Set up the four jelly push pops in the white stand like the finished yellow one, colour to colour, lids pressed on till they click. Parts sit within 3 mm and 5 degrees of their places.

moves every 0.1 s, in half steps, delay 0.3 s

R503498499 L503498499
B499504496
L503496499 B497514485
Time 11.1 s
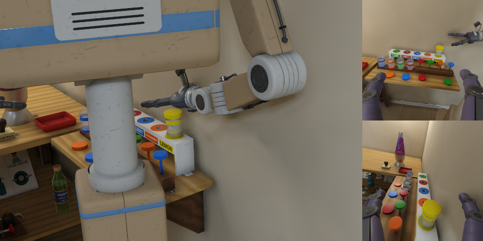C522 R486620613452521585584484551126t500426646i500574647e544577509 L382613590577525558562487423126t500575646i500426647e342570502

B495527473
B493536464
B493539461
B494535465
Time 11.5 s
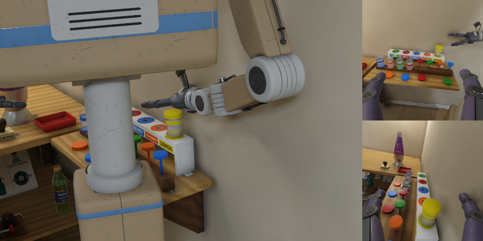C522 R486620610455521587586484548126t500426646i500574647e539577504 L381612592579526555559488420126t500575646i500426647e336570504

B495524476
B497512487
B499504492
B500505487
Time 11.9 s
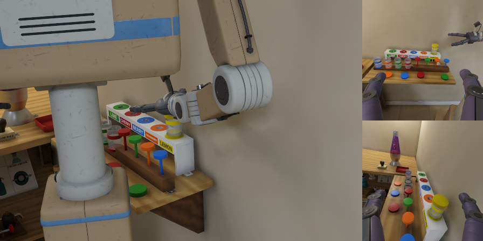C522 R479619600464521591590484539126t500426646i500574647e524577490 L372613592585525547551487415126t500575646i500426647e322570511

B499510478
B499515468
B498520458
B498524449
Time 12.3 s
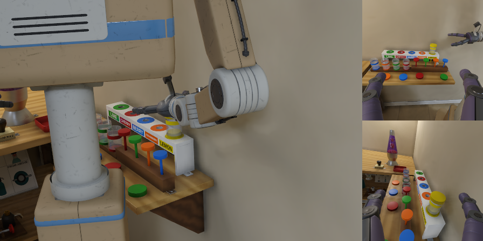C522 R482620598468521592592484536126t500426646i500574647e520577487 L376612595586526544548488413126t500575646i500426647e320570515

B498527442
B498531435
B498534429
B498535425
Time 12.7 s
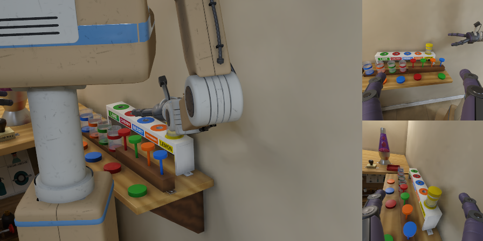C522 R483620590481521596596484523126t500426646i500574647e506577474 L377613601592525531535487407126t500575646i500426647e312570530

B499537420
B499539418
B498541414
B498540413
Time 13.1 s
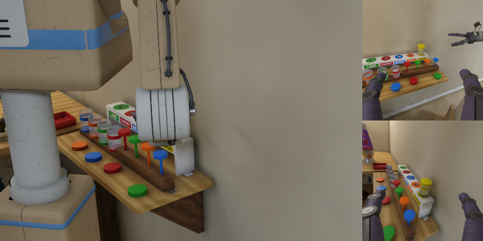C522 R484620578502521598599484502126t500426646i500574647e482577459 L383613611596525511515487402126t500575646i500426647e304570555

B498539415
B498539418
B498538420
B498537423
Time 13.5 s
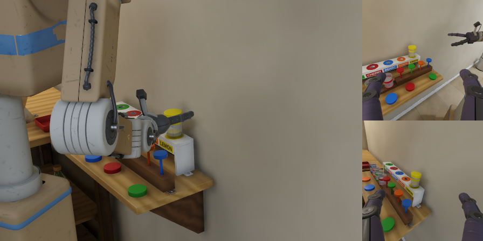C522 R482620563526521594596484477126t500426646i500574647e451577449 L392613621596525487490487401126t500575646i500426647e302570586

B498534428
B498532432
B499528440
B499524448
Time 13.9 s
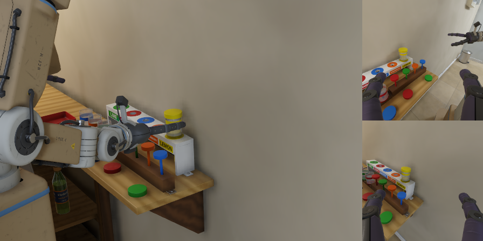C522 R477620551546521586588484456126t500426646i500574647e421577447 L402613627591525466468487406126t500575646i500426647e306570614

B499521456
B498517463
B498513473
B499508483
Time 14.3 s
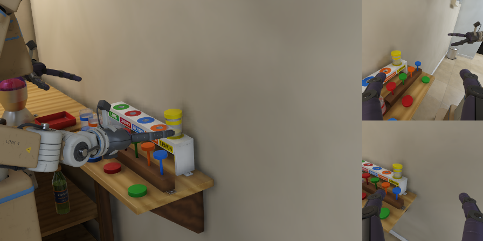C522 R472620543559521578581484443126t500426646i500574647e401577449 L410613630584525452454487412126t500575646i500426647e313570632

hold
hold
hold
hold
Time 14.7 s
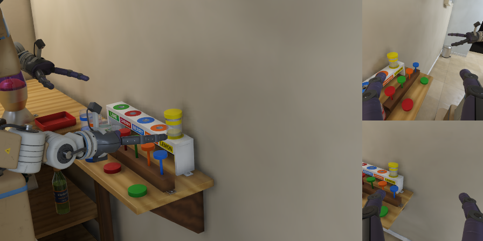C522 R470620541564521574577484438126t500426646i500574647e393577450 L413613631581525447449487415126t500575646i500426647e317570638

hold
hold
R499504497e497506501 L499504497e500506500
R500516496e496518505 L500514496e501520498
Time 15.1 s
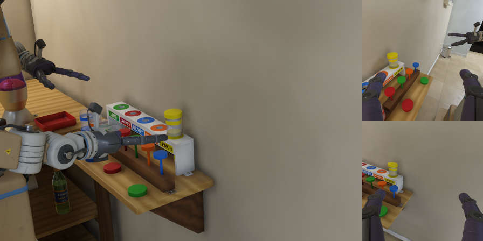C522 R470620541564521574577484439126t500426646i500574647e393577451 L413613631581525447449487415126t500575646i500426647e316570638

R500530496e494532504 L500528496e501534498
R499542497e495542507 L499540497e503544499
R499552497e497548507 L499552497e506548500
R501550498e498546506 L501550498e504546500
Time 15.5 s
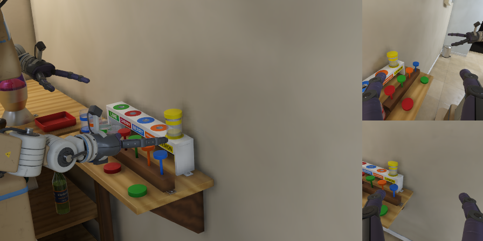C522 R470623540564521574577484438126t500426646i500574647e392581451 L413616631581525448449487415126t500575646i500426647e317574638

R501548498e498546506 L501548498e504546500
R499542497e497544503 L499542497e501544498
R499540497e497542503 L499540497e501544498
R499538497e497542501 L499536497e498544499
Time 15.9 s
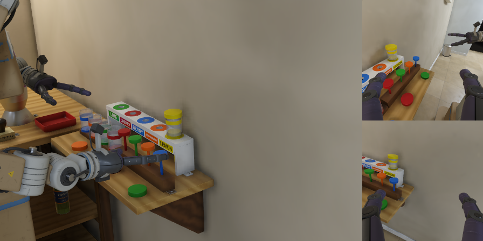C522 R470634541564521574577484439126t500426646i500574647e392590453 L413627631581525447449487415126t500575646i500426647e318583638

R499542497e497544503 L499540497e500544500
R499540497e497542503 L499540497e500544500
R499540497e497542503 L500540496e500544500
R499540497e497542501 L501540498e500544500
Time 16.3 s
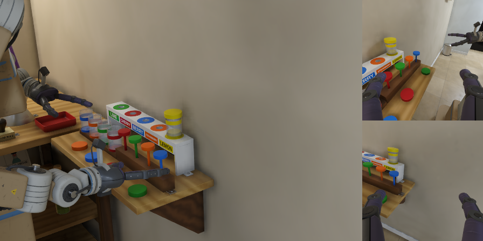C522 R470643541564521574577484439126t500426646i500574647e391599453 L413636631581525447449487415126t500575646i500426647e318593637

R500542496e497544503 L499542497e500546500
R502538496e495544502 L499536497e498544499
R501528498e493540501 L500528496e494544498
R498516499e493526501 L499514497e496528498
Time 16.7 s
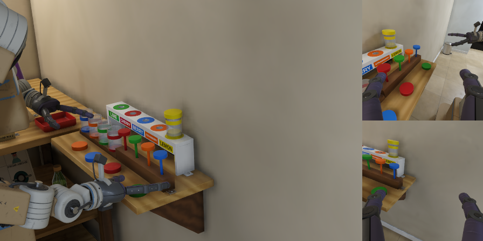C522 R470652541563521574577484439126t500426646i500574647e391608454 L413645631581525447449487415126t500575646i500426647e318602637

R499504497
hold
hold
hold
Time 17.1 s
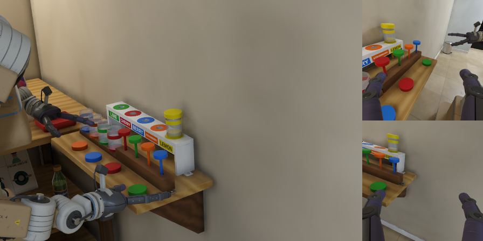C522 R470656541564521574577484438126t500426646i500574647e389614454 L413649631581525447449487415126t500575646i500426647e317608637

hold
L497496512514508493500t500488500i500512500
L494494526530516484500
L491494537541522478500t500489500i500511500
L490492541547524476500t500493499i500510499
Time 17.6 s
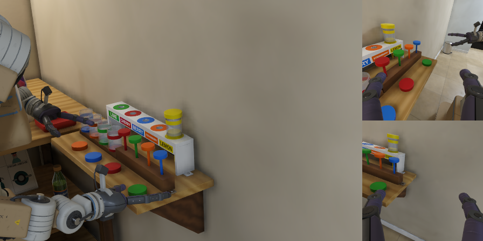C522 R470656541564521574577484439126t500426646i500574647e390614454 L413649631581525447448488415126t500574646i500426647e318607638

L490490546552526474500t500494500i500511500
L488490549557530472500t500494500i500511500
L488490551560532470500t500494500i500512500
L487490553562532469500t500493500i500512500
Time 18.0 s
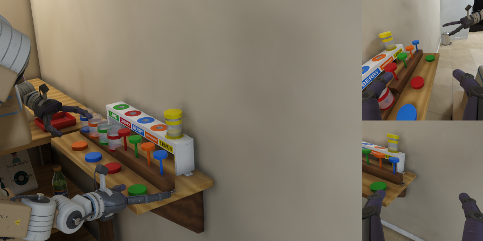C522 R470657541564521574577484439126t500426646i500574647e390614454 L411648639577529443437522426102t500560646i500442647e322599648

L485488552564532470500t500493500i500512500
L485488552564532470500t500492500i500505500
L486488555565532473500t500492500i500505500
L487488557566534471500t500492500
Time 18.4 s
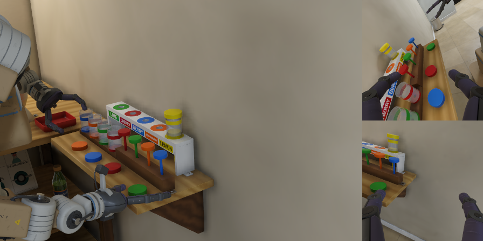C522 R470657541564521574577484439126t500426646i500574647e390614454 L408647651571539441433562460080t500552646i500456647e327589657

L485488557565534473500t500492500
L485488557567534474500t500494500i500515498
L483488556566534475500i500501500
L486488555566534477500t500499500
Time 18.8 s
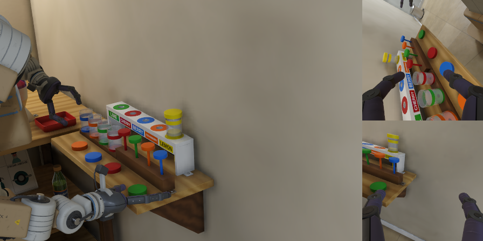C522 R470657541564521574577484439126t500426646i500574647e390614454 L405646663567551446445583509065t500543646i500461647e329580662

L485488557565534479500
L485488557567534480500
L485488557566534482500
L484488554563534485500
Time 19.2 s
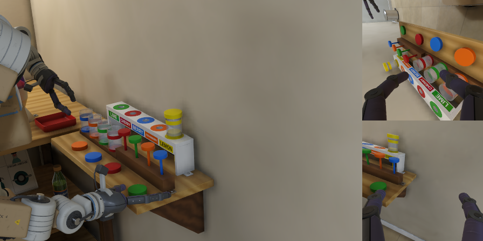C522 R470657541564521574577484439126t500426646i500574647e390614454 L402644675565563456467575558057t500538646i500465647e328573664

L485488552559532488500
L487490547552528489500
L489490543546526493500
L490490541544524494500
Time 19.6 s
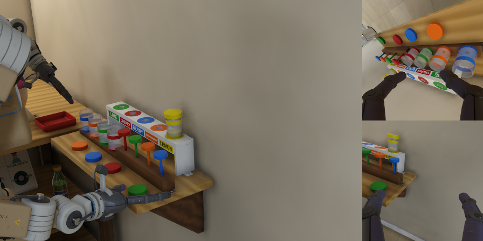C522 R470657541564521574577484439126t500426646i500574647e390614454 L399642688564571471494542591059t500538646i500463647e325568665

L491492533536520496500
L491494527529516497500
L494494515518508499500
hold
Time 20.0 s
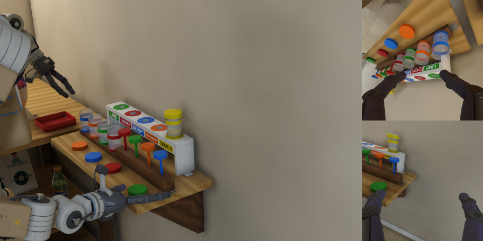C522 R470657541564521574577484439126t500426646i500574647e390614454 L397641698564575483513511599059t500538646i500463647e323566665

hold
L500498496500500500500
L499498497
hold
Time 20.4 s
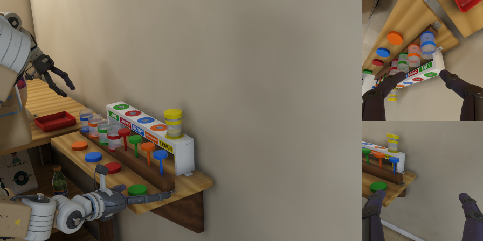C522 R470657541564521574577484439126t500426646i500574647e390614454 L396641701563576488518500598059t500538646i500463647e322566665

hold
hold
hold
L500494496
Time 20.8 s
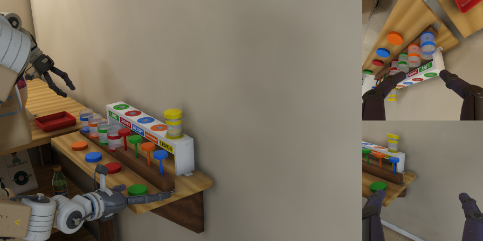C522 R470657541564521574577484439126t500426646i500574647e390614454 L396641701563576488518500598059t500538646i500463647e322566665

L500492494
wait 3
L522494500
L542496504
L553512509
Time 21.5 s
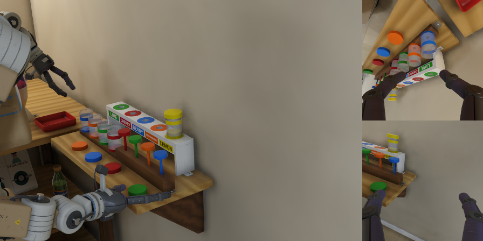C522 R470657541564521574577484439126t500426646i500574647e390614454 L396641701563576488518500598059t500538646i500463647e322565665

L548532509
L537558504
L523574503
L509572499503500499500
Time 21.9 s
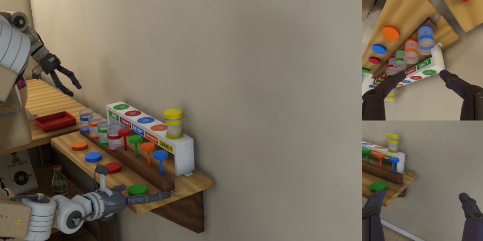C522 R470657541564521574577484439126t500426646i500574647e390614454 L404643702563576488519500598059t500538646i500463647e333569666

L503560499
L499544497
L499526497
L499510497
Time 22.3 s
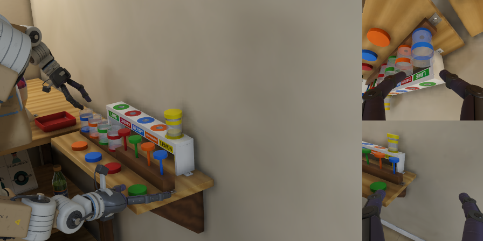C522 R470657541564521574577484439126t500426646i500574647e389614454 L408657703564576488519500598059t500538646i500463647e346577664

L499502497500500500500
hold
hold
Lt500495500i500505500
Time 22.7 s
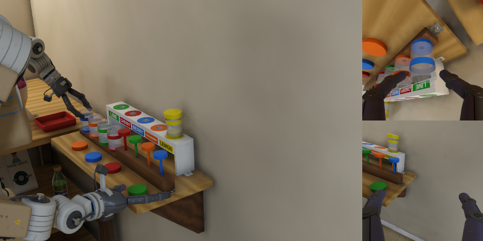C522 R470657541564521574577484439126t500426646i500574647e389614454 L408663703564576488519500598059t500538646i500463647e350580662

hold
Lt500495500i500505500
Lt500495500i500505500
Lt500495500i500505500
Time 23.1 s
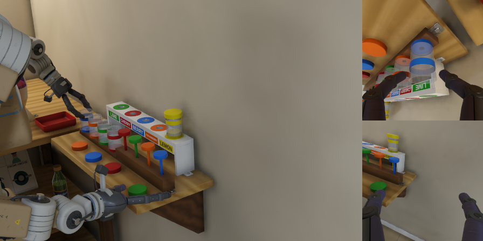C522 R470657541564521574577484439126t500426646i500574647e389614454 L408663704564576488519500598053t500535646i500466647e351580662

Lt500495500i500505500
Lt500498499i500503499
Lt500494498i500510497
Lt500489497i500517495
Lt500487497i500519495
L500492496t500487497
